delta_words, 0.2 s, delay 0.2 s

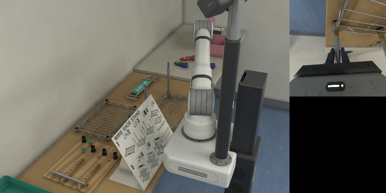R 308 1090 1919, 11 64 76, -99 0 14, 20. Base. Camera 1196, -2 51 86, 100 3 0

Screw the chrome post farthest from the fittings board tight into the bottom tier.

R up 8 near 1 tipnear 1 open 11
